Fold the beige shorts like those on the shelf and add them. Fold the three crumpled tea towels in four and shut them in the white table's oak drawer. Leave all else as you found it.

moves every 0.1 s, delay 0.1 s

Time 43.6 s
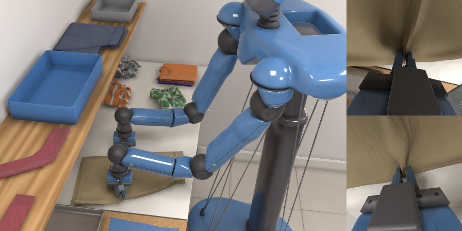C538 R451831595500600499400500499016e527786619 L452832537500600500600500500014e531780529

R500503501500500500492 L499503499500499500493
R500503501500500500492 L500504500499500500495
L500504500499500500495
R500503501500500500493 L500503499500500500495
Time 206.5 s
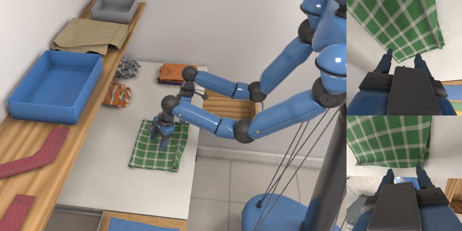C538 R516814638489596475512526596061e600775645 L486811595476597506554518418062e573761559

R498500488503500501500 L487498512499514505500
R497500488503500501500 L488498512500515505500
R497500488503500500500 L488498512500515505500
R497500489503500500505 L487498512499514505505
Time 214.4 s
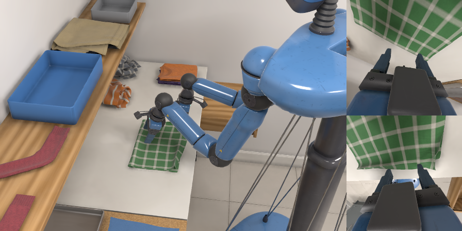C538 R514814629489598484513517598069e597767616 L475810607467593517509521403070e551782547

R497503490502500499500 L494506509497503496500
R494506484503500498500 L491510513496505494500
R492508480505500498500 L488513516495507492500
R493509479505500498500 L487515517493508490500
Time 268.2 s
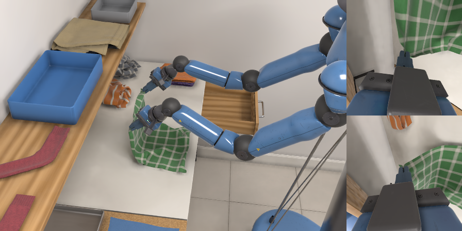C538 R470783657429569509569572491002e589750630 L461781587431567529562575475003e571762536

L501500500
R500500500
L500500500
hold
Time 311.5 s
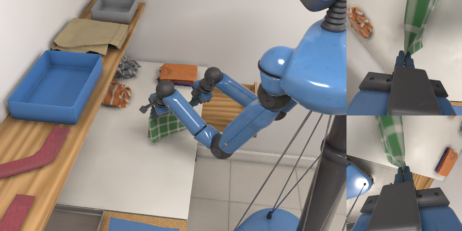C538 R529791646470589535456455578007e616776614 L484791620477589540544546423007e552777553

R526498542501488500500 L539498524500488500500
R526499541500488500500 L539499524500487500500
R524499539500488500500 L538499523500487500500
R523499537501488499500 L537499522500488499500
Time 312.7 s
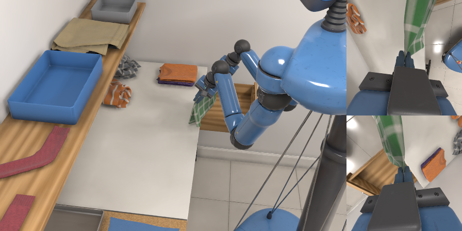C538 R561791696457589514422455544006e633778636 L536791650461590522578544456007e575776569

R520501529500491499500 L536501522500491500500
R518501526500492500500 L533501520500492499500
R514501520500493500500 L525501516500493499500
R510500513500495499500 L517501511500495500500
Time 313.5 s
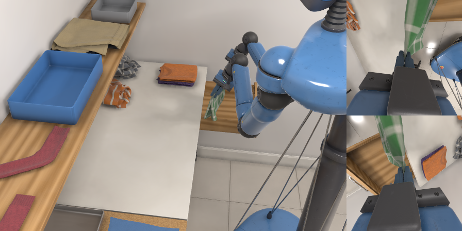C538 R570792709456590507416457532006e635775645 L552791661458590515584544468007e582772579

L500500500
hold
hold
B500498501
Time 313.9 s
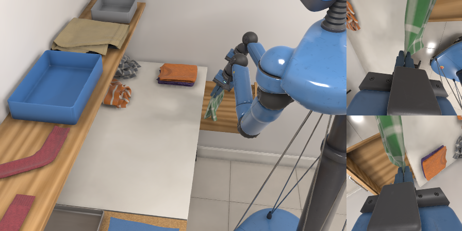C538 R570792709456590507416457532006e635775645 L552791661459590516584544468007e582772579

B502491505
B504480510
B506468515
B508458519
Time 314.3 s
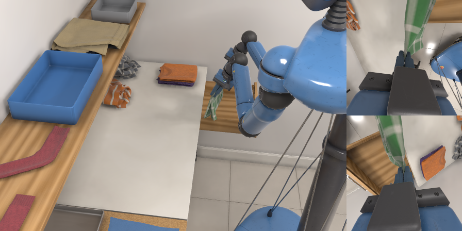C538 R570791711457590507415457530006e636775648 L552791663459590515585544470007e584772581

B510450523
B511445527
B512442529
B512441529
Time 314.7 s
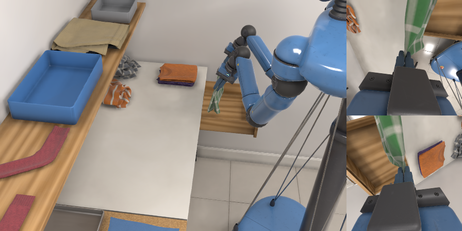C538 R570792729456590503413456523006e641775672 L557791679457590511587544477007e596772601

B512442528
B511445527
B510451525
B508458521
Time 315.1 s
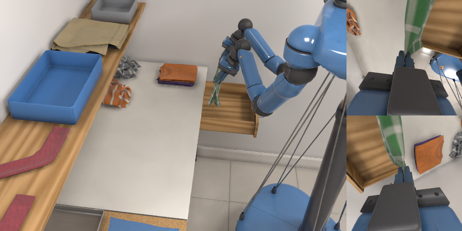C538 R569792745456590499411456516006e644775693 L560792694456590507588544485007e604772618

B506466516
B504476511
B502488506
hold
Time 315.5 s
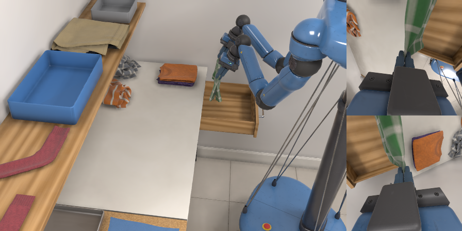C538 R568792752456590497411457513006e645775702 L561792701456590506589544488007e608772626

hold
B500500500
hold
hold
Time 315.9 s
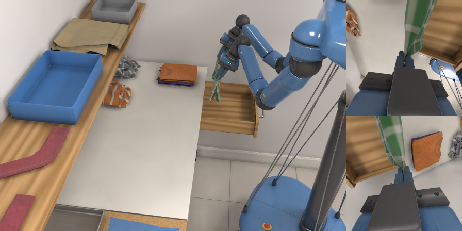C538 R567791751456590498411457512006e645775703 L560791699456590506589544488007e608772627

hold
hold
hold
hold
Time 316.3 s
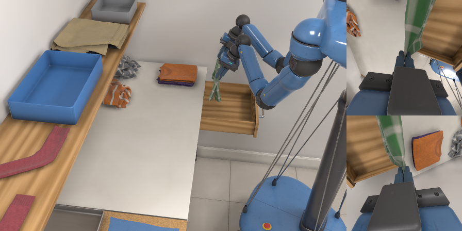C538 R568792752456590497411457513006e645775703 L561791700456590506589544488007e608772627

hold
hold
hold
hold
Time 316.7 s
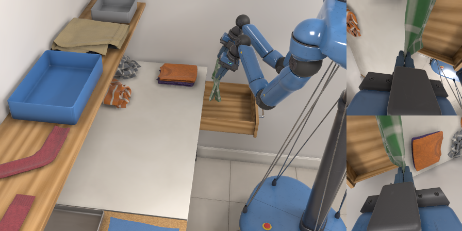C538 R568792751456590497411457513006e645775703 L561791700456590506589544488007e608772627

R500500500 L500501500
R498506500500500499500 L498506500500500499500
R495514500 L495514500
R492522501500500498500 L492523500500500498500
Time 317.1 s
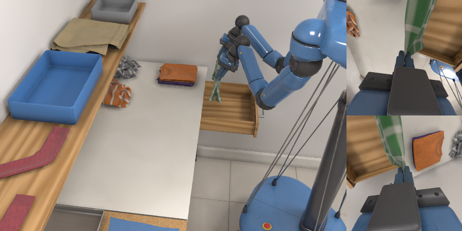C538 R567795751457590497410457513006e645775703 L560795700457590506589543488007e608772626

R491529501500500497500 L490529501500500497500
R492532501500500496500 L491532501500500496500
R494534500500499496500 L494534500500500496500
R498534500500500497500 L498534500500500496500
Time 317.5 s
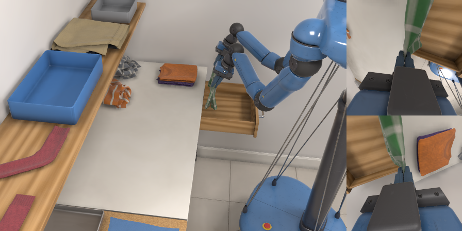C538 R563809752462592496408463512006e643775702 L556809701462592505592538488007e606773625

R501533500500500498500 L501533500500500497500
R502530500500500498500 L502530500500500498500
R503526500500500498500 L503526499500500498500
R507521499500500498500 L507521499500500498500
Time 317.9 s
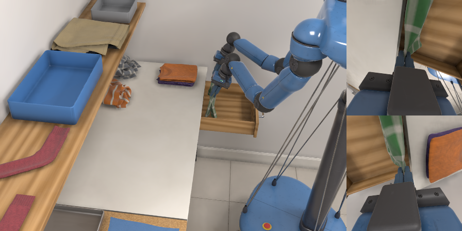C538 R564822752465594496407466512006e644776701 L557822701466594505593535488007e606773623

R511517499500500498500 L512518498500500497500
R516515498500500498500 L516515498500500497500
R519514497500500497500 L519514497500500498500
R520515497500500497500 L520515497500500497500
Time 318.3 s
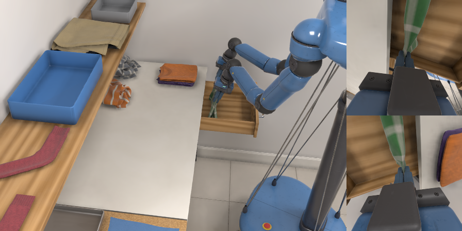C538 R570829751469595496406469512006e648778699 L563830700469595504594531488007e608775622

R520516497500500497500 L520516497500500497500
R520517498500500497500 L520517498499500497500
R521518498499500497500 L520517498499500497500
R520518498499500497500 L520517498500500496500
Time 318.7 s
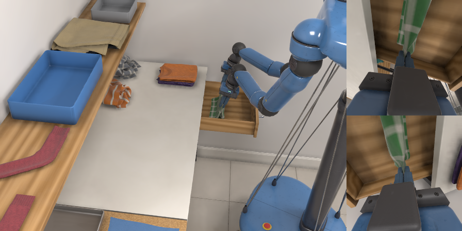C538 R579837750473596495404474512006e652780697 L572837699474596503596527488007e611776620

R520518497500500496500 L520519497500500496500
R519518497 L519519497500500497500
R518519497500500497500 L519519497500500497500
R518519498500500497500 L518519498500500497500
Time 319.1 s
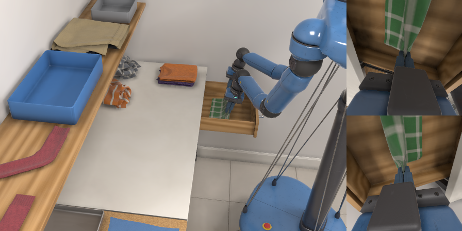C538 R587845749477597495403478513006e656782694 L580846697478598503597522488007e613777619

R517519498500500497500 L517519498
R516520498 L516518498500500498500
R514517499500500498500 L514517498500500498500
R511513498 L511514498500500498500
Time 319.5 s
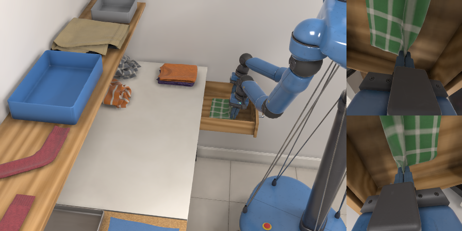C538 R593853748480598495403481513006e658782693 L587853696481598503597519487007e614777619

R507509498500500499500 L507509499
R504505499 L503504500500500499500
L501501500
hold
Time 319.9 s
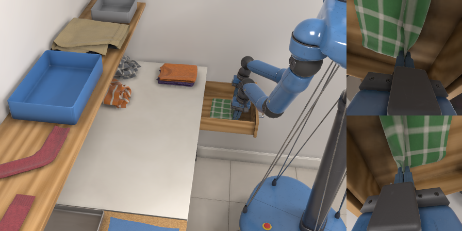C538 R596856748482598494402482513006e659783692 L589857696483598503598517487007e615777619

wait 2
R500499500500500500524 L500500500500500500523
hold
R500500500
hold
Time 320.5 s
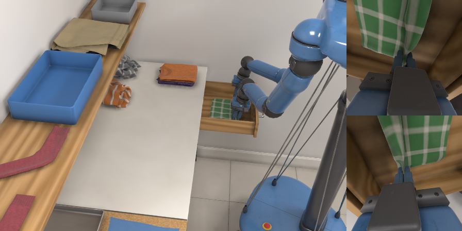C538 R596856748482598494402482513006e659783692 L589857696483598503598517487029e615777619

hold
hold
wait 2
R500499500500500500479 L500499500500500500479
R501498500 L501498500
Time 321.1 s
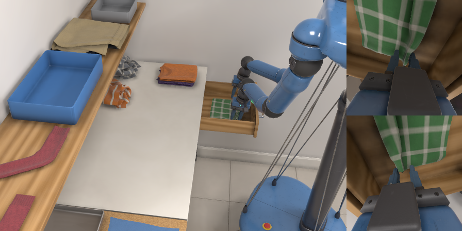C538 R596856748482598494402482513030e659783692 L589857696483598503598517487030e615777619

R502496500500500500494 L502496499500500500495
R503494499 L503494499
R504490499500500500508 L504490499500500500522
R504486500 L504487499500500501500
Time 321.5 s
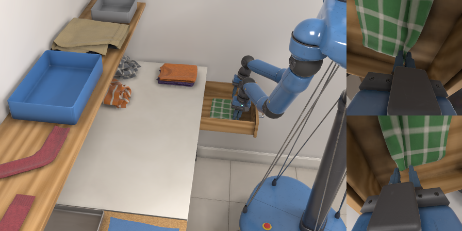C538 R597855747482598494402482513019e660783691 L590855696483598503598517487017e615777618

R505482500500500501528 L505483499500500502509
R505478499500500502500 L505478500500500502500
R503474499500500504500 L503473500500500504500
R498470499500500506500 L499470499500500506500
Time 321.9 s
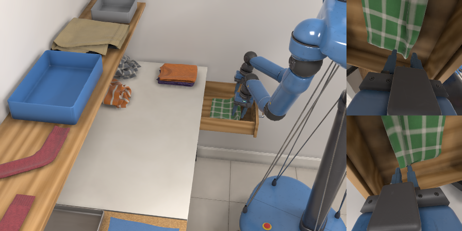C538 R599847747480598495403481513026e662784689 L592847696481598503597520487040e617778616

R493466499501500508500 L493466499501500507500
R488462499501500509500 L488462499501500508500
R485460498501500508500 L485460498501500509500
R482459498501500508500 L482459498501500508500
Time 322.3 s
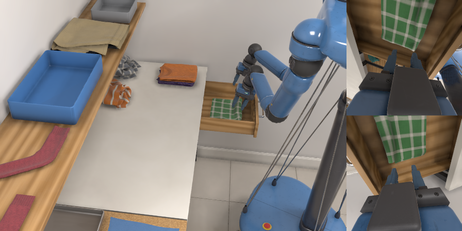C538 R595830747468595496406468512039e665785687 L588830695469595505594531488040e618780613

R482463498500500507500 L482464498500500507500
R485471499500500505500 L485472499500500505500
R490482499500500503500 L490482499500500503500
R496493499 L495492500500500502500
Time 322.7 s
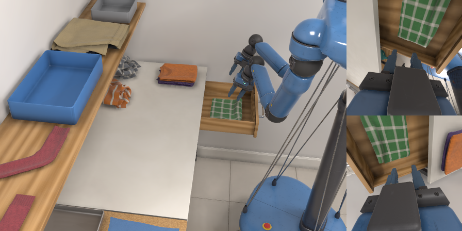C538 R589817746460592497409460512039e663784689 L582817695461592506591539488040e617779614

R499498500
hold
hold
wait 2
L501500500
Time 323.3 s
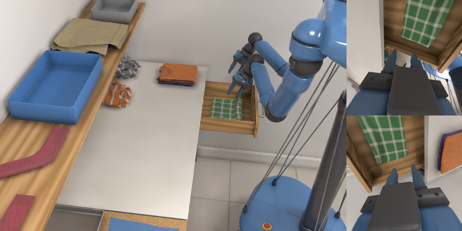C538 R588815746459591497409460512039e662784689 L581815695460591506590541488040e617779614

hold
hold
hold
R497499500501501502500 L497499500501502501500
R494497500502502505500 L494498499501505502500
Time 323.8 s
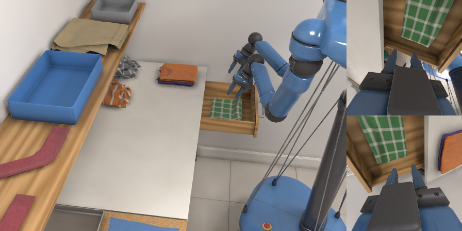C538 R588815746459591497409459512039e662784689 L581815695459591506590541488040e617779614

R492495500503504507500 L490497498502508503500
R489494500504506509500 L487497497502510505500
R487492500504506511500 L485496497503512506500
R486492500504506512500 L484495498503513506503
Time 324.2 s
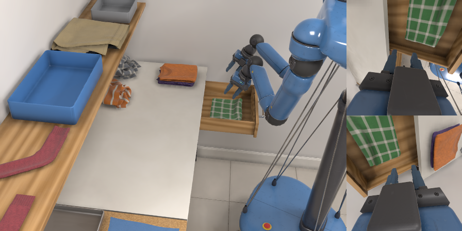C538 R583812746447584506417446516039e665785685 L575814694455588516584548475040e617781608

R486492501505507512500 L484495498503513505500
R486492501505507512500 L484496498503513505500
R486491500505506513500 L484496497503513506500
R487491500505506513500 L484495497504513506500
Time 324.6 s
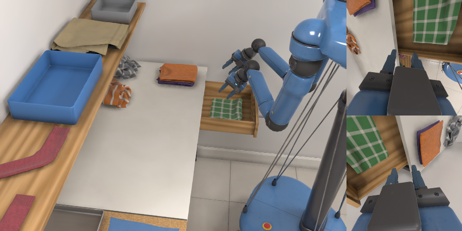C538 R577809747435574517428433519039e668786681 L569812693453584528575554463043e617783603

R487491501505507512500 L484495497504513506500
R487492501505507512500 L485495498503513506500
R487492500505506512500 L485495498503513506500
R487492500504506512500 L485496497503513506500
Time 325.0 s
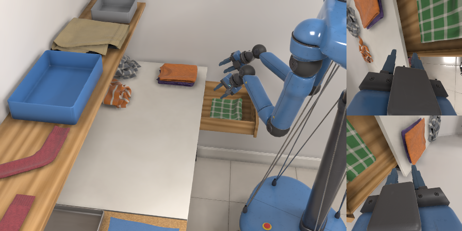C538 R571806747425559529444419520039e672786677 L562810692453578541562563452043e617785596

R488491501504506512500 L486496498503512506500
R490492501504506511500 L487496498503511505500
R492494500504505508500 L490496498502509504500
R494496500503503505500 L493497499502506503500
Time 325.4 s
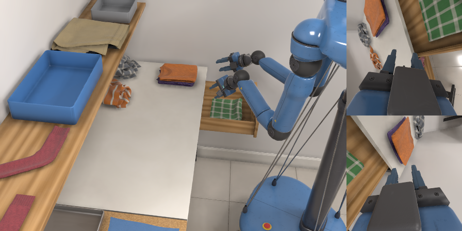C538 R566802748419543540461410518039e675786674 L556808691456572554546570445043e617785591

R497498500501501503500
hold
hold
L500500499
hold
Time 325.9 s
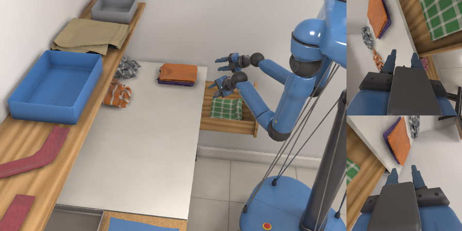C538 R565802748418540541464409518039e675786674 L555808691456570556544571445043e617786590

B501500501
B505502503
B510505505
B516507508
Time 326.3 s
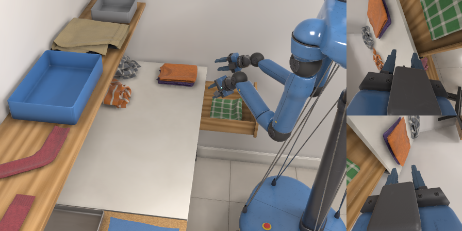C538 R564801747418540541464408518039e674786674 L554808691455570555544571445043e617786590

B521509510
B525512513
R499500500 B528514515
B532515517
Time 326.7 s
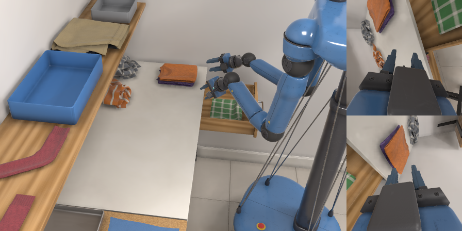C538 R548802744417541538463409516039e659786675 L540808688454571554546571447043e605786589

B535516518
B537518519
B538518520
B539519521
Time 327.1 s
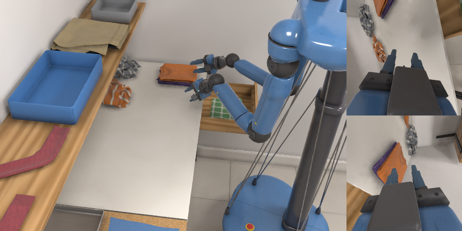C538 R527801739415540534462409515039e643786675 L522808682451570551549571449043e593786587

B539519521
B538518520
B537517520
B535517519
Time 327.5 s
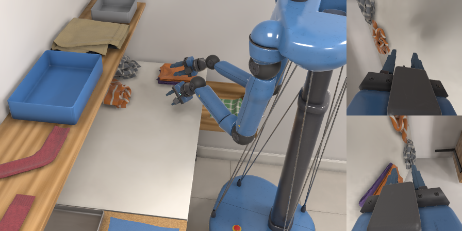C538 R500802731413541528461409512039e621786675 L499808674448571548552571452043e576786584

B532516517
B529514515
B526512514
B521510511
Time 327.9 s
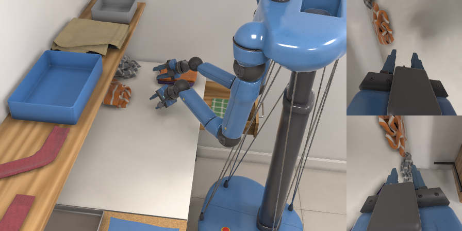C538 R478802723412541524461409510039e602786673 L480808666446571545554571455043e562786580

B516507508
B511505506
B506503504
hold
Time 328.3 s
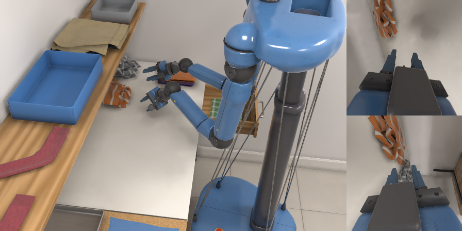C538 R467802719411541521460409509039e592786672 L470808661444571544556571457043e554786577

hold
hold
hold
hold
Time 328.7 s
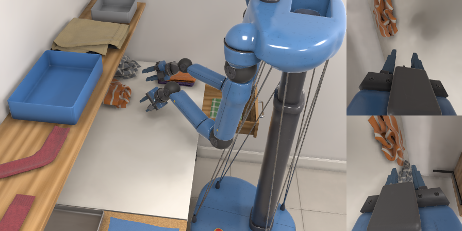C538 R467801718411540521461409509039e591786672 L470808661444570544556571457043e554786577

hold
hold
hold
R498500501501498500500
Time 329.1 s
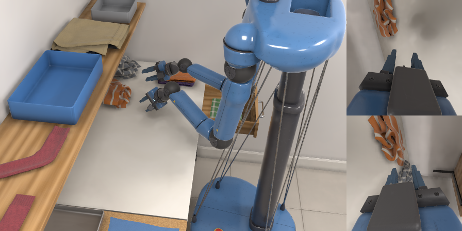C538 R466802718411541521460409509039e591786672 L470808661444571544556571457043e554786577

R495500501502495500497
R491500502502492500500 L498500500499500499500
R489501502503490501500
R487502502504488501500 L498501501499500499500
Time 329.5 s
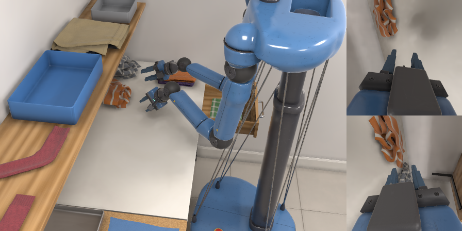C538 R464802718410540515460408504039e589786673 L469808661444571543556570456043e554786578

R486503501504487501497 L498501501
R486504500504486501500 L497500500499500499500
R486505499504486501500 L497501500
R486505499504487500500 L497501501499499499500
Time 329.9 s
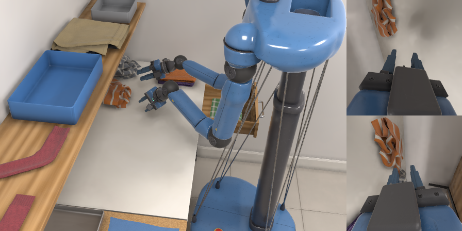C538 R458803719408538500462408491034e581786678 L468808661445572542557569455043e552785579

R486505499505487500496 L497501501499499498500
R486505499504488501500 L497501501
R485506499503490501500 L497501501499500499500
R485508498 L497501501499500499500
